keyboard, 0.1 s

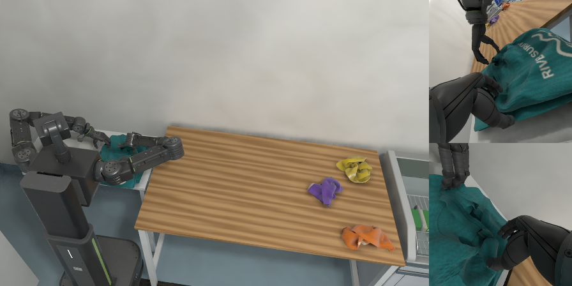R -424 1555 1435, 0 100 0, -10 0 99, 50, tips 13 8 105, 18 71 105, 3 71 105, -10 71 102, -23 73 91. L -616 1555 1448, 0 100 0, -100 0 -10, 51, tips 12 -7 104, 18 -71 105, 3 -71 105, -11 -72 102, -23 -73 92. Base. Camera 1651, 2 72 69, 100 -3 0

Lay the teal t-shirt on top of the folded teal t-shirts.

R> f6 L> f5
